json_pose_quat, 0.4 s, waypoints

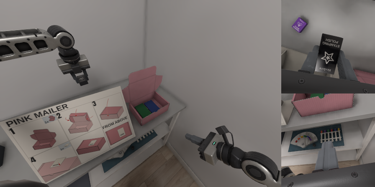R 352 -177 91, 55 61 -57, 74 -67 0, 0. L 483 395 267, 17 18 -97, 72 -70 0, 37. Base. Head 10 42. Camera 122 15 544, 73 13 -67, 17 -98 0
{"right": {"position": [0.352, -0.177, 0.091], "rotation": [0.188, -0.810, -0.362, -0.422], "gripper": 0.000}, "left": {"position": [0.483, 0.395, 0.267], "rotation": [0.050, -0.915, -0.385, -0.113], "gripper": 0.037}, "base": [0.000, 0.000, 0.000], "head": [0.176, 0.733]}

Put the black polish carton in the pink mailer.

{"left": {"position": [0.490, 0.266, 0.333], "rotation": [0.048, -0.917, -0.379, -0.113], "gripper": 0.027}, "head": [0.173, 0.732]}
